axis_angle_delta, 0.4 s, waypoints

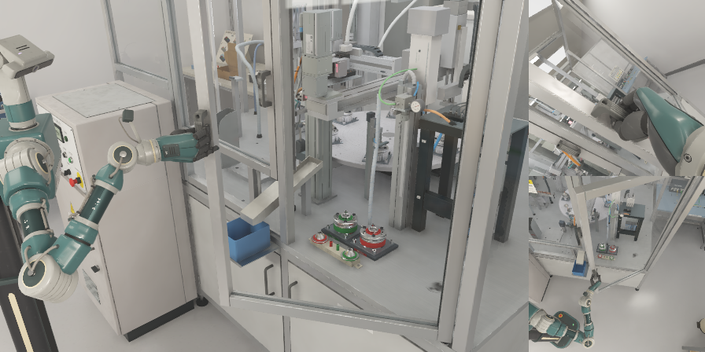R 534 -257 605, 69 72 2, 72 -69 1, 0, tips 17 47 120, 22 55 124, 5 45 121, -12 51 121, -28 88 110. Base. Camera 402 -1471 1034, 21 88 -43, 97 -25 -5

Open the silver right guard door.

position: -4.2 -9.6 0.0; rotation: 0.02 -0.24 0.97 2.1; gripper: 0.0; thumb: 0.2 2.1 -1.1; index: -0.2 -1.5 -0.7; middle: 0.0 -0.3 0.1; ring: 0.1 -0.5 -0.2; little: 0.0 0.1 0.0
base: 0.0 0.0 0.0
